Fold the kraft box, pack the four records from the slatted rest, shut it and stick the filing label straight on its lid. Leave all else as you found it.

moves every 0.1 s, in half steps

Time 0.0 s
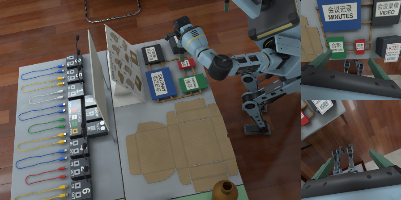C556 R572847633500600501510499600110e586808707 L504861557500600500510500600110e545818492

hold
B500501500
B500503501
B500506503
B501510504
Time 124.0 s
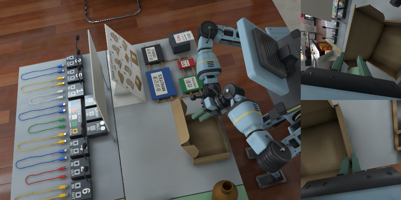C556 R529898478487599498484500599009e535820552 L513838436429570488569572513040e579802370

hold
R500506500502498500515 L502504500502498496494
R500502500 L524522493515484485500
R500490500500498500513 L547540485530468472497
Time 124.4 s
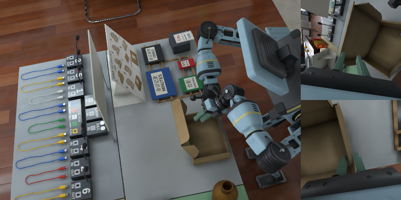C556 R529899478487599499483499599028e535820552 L516841435436576488573565524031e579803370

R500454500 L557544483538450470500
R500420504 L559540486538436472500e500508494
R500400528 L557532491536430476500
R501394552 L553526493535426478500
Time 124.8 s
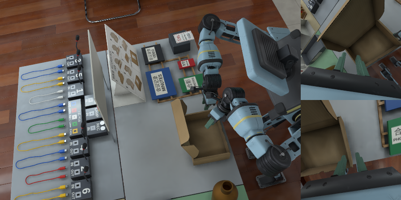C556 R529881482486599498483500599028e538813557 L529849432459590487559537572031e579805368

R498398570 L550524495533424480500
R499406576e543464577 L549522493531424482500e507504488
R500422568e538472564 L549520493531424484500e515504483
R499442550e525492546 L548520495529426484500e513510477
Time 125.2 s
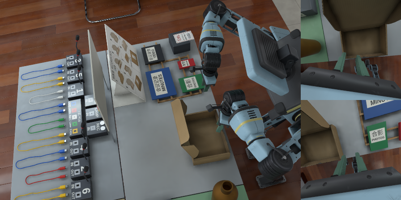C556 R529862497486599498483500599028e547805573 L540853431478597492511511599031e581807365

R498470526e509504523 L540520494525438485500e513512479
L528514496519454489500
L514506497510474493500
L504502500
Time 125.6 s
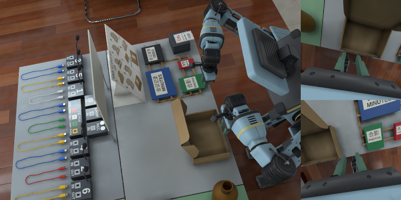C556 R529859499486599498483499599028e548806576 L545856430487599498482500598031e583809361

hold
hold
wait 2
R502498502
L502498498
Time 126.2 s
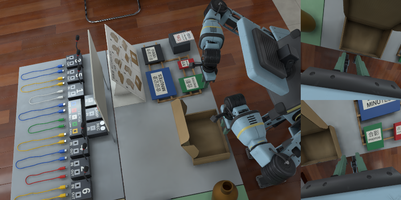C556 R529859499486599498483499599028e548806576 L545856430487599498483500598031e583809361

hold
L500500500
hold
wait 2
B500497500
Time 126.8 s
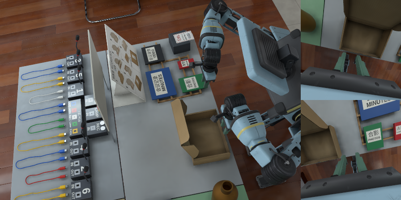C556 R529859499486599498483499599028e548806576 L545856430487599498483500598031e583809361

B500494500
B500491500
B501488500
B501485500
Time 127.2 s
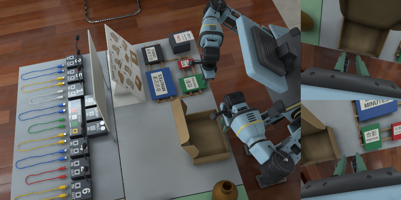C556 R528859503486599498483499599028e547806580 L544856434487599498483500598031e582809364

B501482499
R500500502 B500479499
B500477500
B501475500
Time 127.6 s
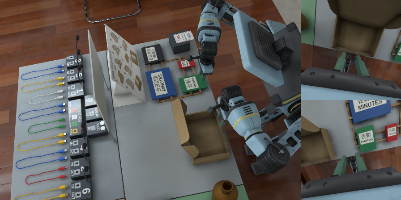C556 R526859512486599498483499599028e546806589 L542856443487599498483500598031e580809373

B501473500
B501470500
B501468499
B501467499
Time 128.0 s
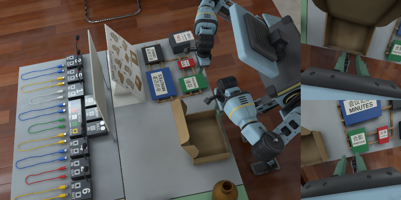C556 R524859525486599498483499599028e543806601 L539856455487599498483500599031e577809386

B501465499
B501464500
B502463500
B502462500
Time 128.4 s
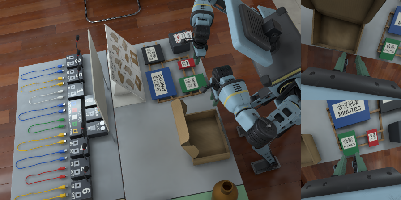C556 R520859540486599498483499599028e540806617 L536856471487599498483500599031e574809401

B501461499
B501461499
B501461499
B501461500
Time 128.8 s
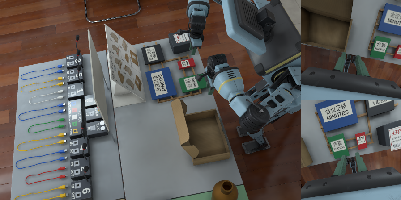C556 R517859557486599498484499599028e536806634 L532856488487599498483500599031e570809418

B501462500
B501462499
B501463499
B502464500
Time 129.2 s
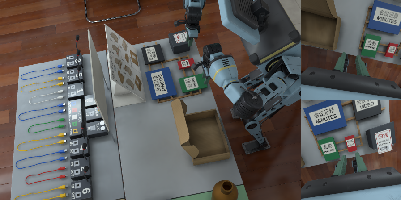C556 R513859574486599498484499599028e533806651 L529856505487599498483500599031e566809435

B502465500
B501467499
B501469499
B501471500
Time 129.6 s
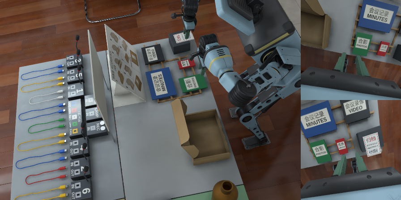C556 R510859589486599498484499599028e530806665 L525856519487599498484500599031e563809449

B501473500
B501475500
B501477500
B500479500
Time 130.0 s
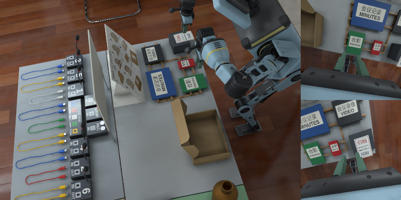C556 R508859600486599498484499599028e528806676 L523856530487599498483500599031e561809460

B500483499
B500486499
B501489500
L500500498 B501491500
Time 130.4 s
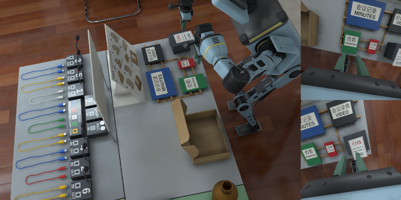C556 R506859606486599498484499599028e527806683 L522856537487599498484500599031e559809467

B500494500
hold
hold
hold
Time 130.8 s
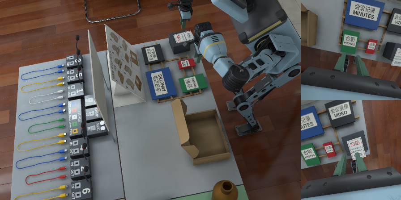C556 R506859608486599498484499599028e526806684 L522856538487599498484500599031e559809468

hold
hold
hold
hold
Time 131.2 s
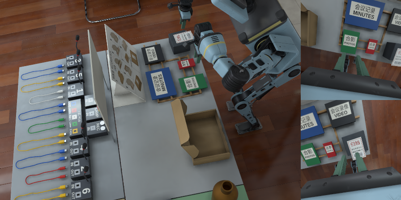C556 R506859608486599498484499599028e526806684 L521856538487599498484500599031e559809468

R472518506498500502497 L467520520502500502495
R439536514494500502500 L431540542506498504489
R419550519490498501494 L408554557508498504500
R411552521490498503489 L400560560508498506495
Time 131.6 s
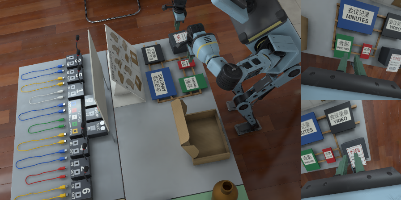C556 R495866610486599494483503599020e525812687 L509863546485599501483496598020e551813475

R409554521492498506500e493536510 L398562562508498508500e446532567
R409554519490498505495e492534504 L396562562508498508495e450534571
R409554519490498505500e490538501 L394562564508498508500e453542575
R407556520490500503500e486540493 L394564566509498509497e455546577
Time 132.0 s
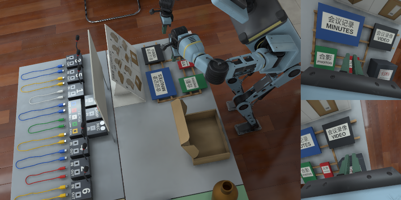C556 R475878614483598487482509598009e523820688 L487877559480598506481491598010e540822491

R407554520490498503500e487540491 L394562564509498509500
R411552519490498505491e485538487 L398560560508496508495
R427544516492500506500e485528483 L417550551506498506500
R445530511494500504500e491524483 L438536538506498506500
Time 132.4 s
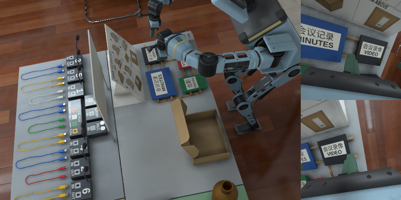C556 R456889619481596481481516597000e520828685 L466889572476597510480485597000e533832510

R470516504e494518492 L465522520
Re498502496 L488504507
R500500498500500502500
hold
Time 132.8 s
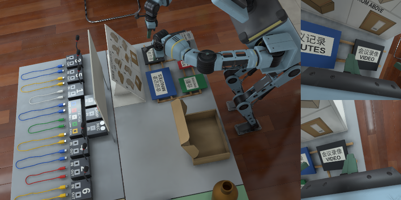C556 R453891619480596479481517597000e519830683 L462892574474596512480483596000e532834515

R500504500 L498506500
R498518496 L496520502
R498538494 L498538502
R498552494 L498552502
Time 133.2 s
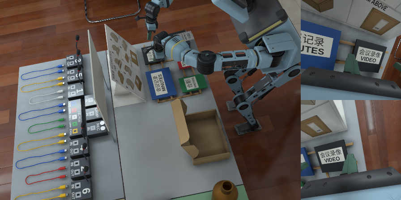C556 R452895619480596480481517597000e518832683 L461896575474596512480483596000e532836516

R496556494 L496556502
R498550498 L498550502
R500536498 L500536502
R503518488 L499518512
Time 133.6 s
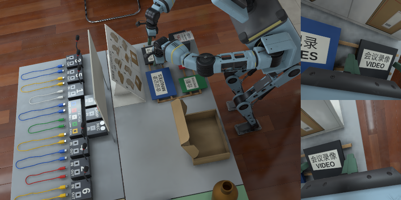C556 R452906618480596479481517597000e518837681 L461907575474596512480483596000e532843517

R505506478 L497506522
R505500478e495490488 L495500524
R503500482e495494490 L497500518
R505500480e496498492 L499500518502502500500
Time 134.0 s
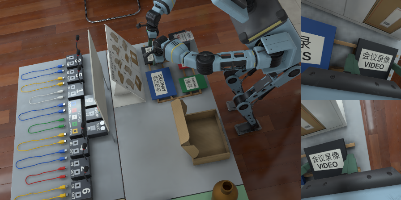C556 R453906615479596480481516597000e517837679 L460907578474596511479484596000e532844521

hold
hold
hold
R505478482 L501478514
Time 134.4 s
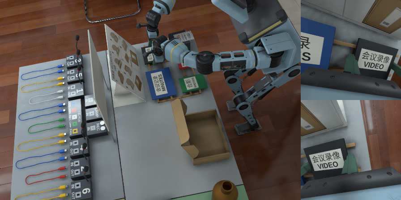C556 R453906615479596481482515597000e516836679 L460907578474596510480484597000e532844522

R506458474 L504458506
R514456439 L510456471e501466450
R524472401 L518470431
R525484379 L524484409
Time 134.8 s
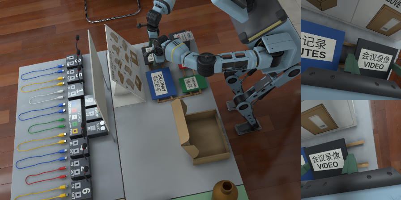C556 R455899606479596481481515597000e515833674 L462900569474596510480485597000e533838511

R527492377e477492418 L524492407
R527496377e483490417 L524494409
R529496378 L524494407
R529498378 L526496407e539496412
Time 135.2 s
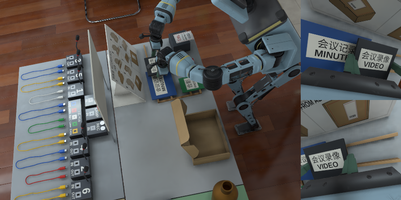C556 R459899583479596481481515597000e511832657 L467899545474596510480484597000e539837489

R529498378 L524498407e541494420
R529504378 L524502407e545498427
R529510386 L521510415
R521520423 L513522453
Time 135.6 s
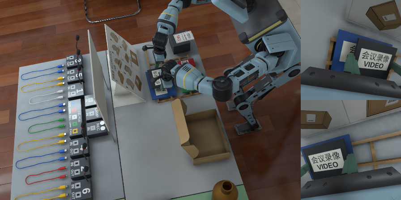C556 R464900560480596482481515597000e511834637 L471900523474596510480484597000e548837473

R512530463 L506530492
R505520482 L501518514
hold
hold
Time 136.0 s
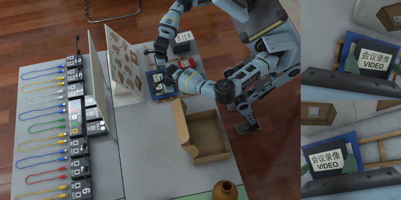C556 R465903557479596481481515597000e511836634 L472903520474596510480484597000e550839471

R502510500 L502510502
R499510512 L505508490
R499506522 L507506480
R496498528 L508498474
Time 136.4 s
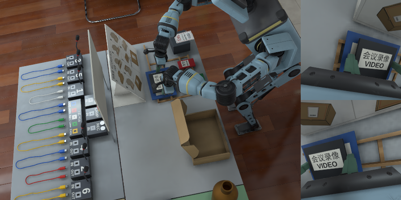C556 R465903558480596479480517597000e511836637 L473903518474596512481482596000e551839469

R493470524504502500500 L505470476496500498500
R501438514508500502514e502456504 L509440489492500500521e502462496
R529422516506500502500e503440516 L540432508492500500500e515456485
R559428526504500500533e504444540 L575446525494500498540e528464474
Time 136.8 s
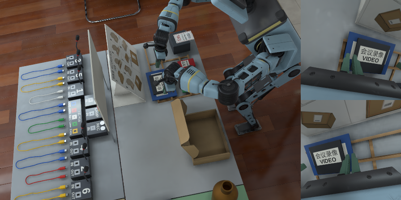C556 R467892563479596483481513597013e511828641 L477893516475596508480487597016e554833466

R578450541506500498500e507452557 L588470535494500498530e525470477
R587478555508500498526e508462563 L588492541492500496540
R588494565510502499500e510470565 L585504545492500494500
R588498567512502499526e512472559 L583506547492500496537
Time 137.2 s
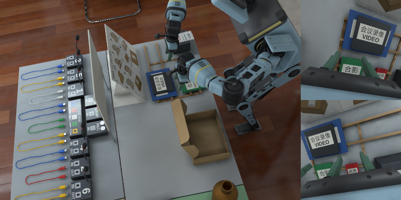C556 R485885574479597488481508598054e513819655 L496890525477597503480492598071e558828463

R588498565512500499500e513476551 L583506547490500495500
R586500563510500499517e513482545 L583506545492500496525
R571498554508500498500e514480537 L568504536494502496500
R554500541508500496500e509490525 L550504527494502496500
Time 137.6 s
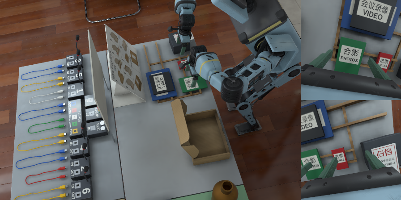C556 R503884587479598495481501598085e516814665 L513891534479598497480498598110e556826465

R529500522e503498512 L527502516
R510502507e502498504
hold
R500500498500500500500
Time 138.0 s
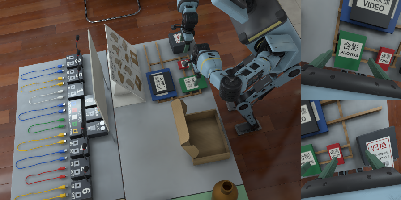C556 R506884590480598497481499598085e516814666 L517891536481598496481500598110e555825467

hold
R500500500 L500502500498498500500
L500516502492496498500
L500534504484496497500
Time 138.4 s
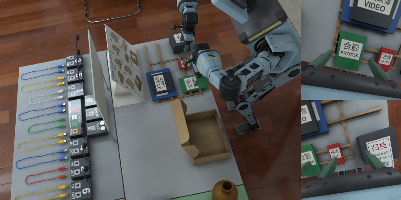C556 R506884590480598497482499598085e516813666 L517892536481598493479503598110e553825468

L500546506480496497500
L500550506482496497500
L502544502488498497500
L502534500
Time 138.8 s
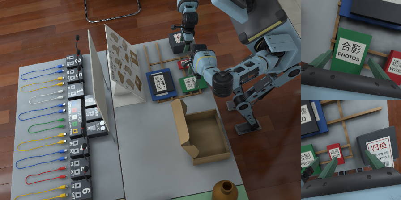C556 R506884590480598497482499598085e516813666 L517902537484597481477515596110e547829476

L503520490502500500500
L503510484508502500500
L501510486518504503500
L498512494526506506478
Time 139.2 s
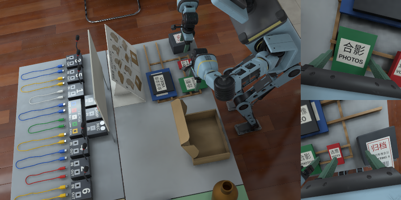C556 R506884590480598497482499598085e516813666 L517906535483598487478509597110e550832471

L498508498520504505500
hold
L500504502
hold
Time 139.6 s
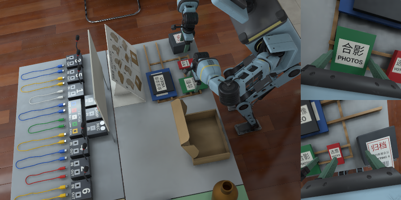C556 R506884590480598497482499598085e516813666 L517906535481598495480501598104e554834466

hold
hold
L500482502e502484500
L494462502e504474498
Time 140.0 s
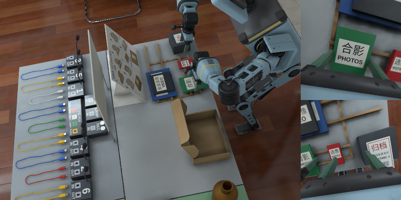C556 R506884590480598497482499598085e516814666 L517904535480598496480500598104e554833466

L466452504e496474508
R502502496 L435456508e483476523
R503514478 L415474513
R507524454 L403492514
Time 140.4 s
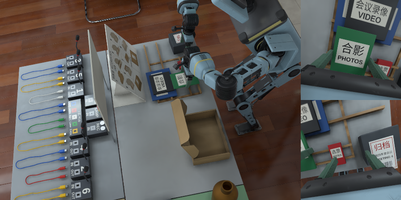C556 R507886586480598497482499598085e516814664 L502897537481598496480500598104e551828471

R512534437 L399502514
R514534433 L397502512500502500500
R511530443 L399504512e464508558
R509522456 L401506512e466508562
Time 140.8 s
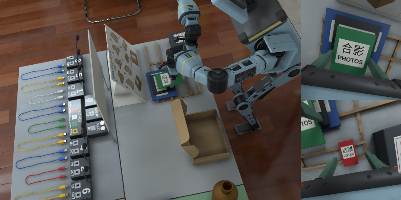C556 R510893573480598497482499598085e513818650 L480897539481598496481500598104e542831483

R505512478 L418512505500500502500
L438518498
L466514496
R500500500
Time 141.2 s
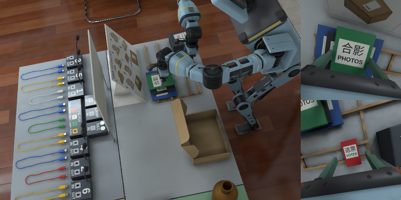C556 R510894571480598497482499598085e512819647 L468900539481598496481500598104e538835492

hold
hold
R498516500 L500508500
R496534500e496516496 L500516500
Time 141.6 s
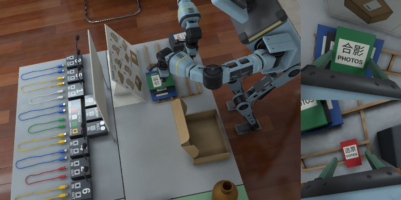C556 R510896571480598497482499598085e512820646 L469901539481598496481500598104e538835492

R496546500500498500500e497518490 L500516500
R496546500500498500497 L500514500500500500510
R498542500
R498532500500500500460
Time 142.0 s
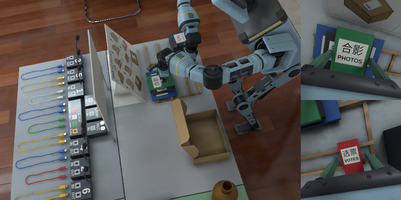C556 R509906571480598497481499598075e511825645 L469901539480598496481500598110e538836492

R498516500500500500460
R498504500500500500473 L500508498500500498497
L503480490
L503452476500500500480
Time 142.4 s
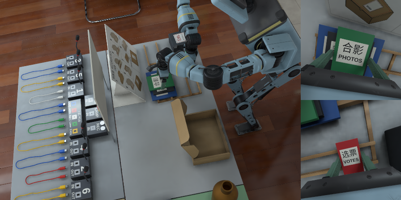C556 R509907571480598497481499598057e511826644 L469898538481598496481500598101e538835491

L509450444e525466453
L519474413502500502474
L520486395502500504500
L523492391502500502474
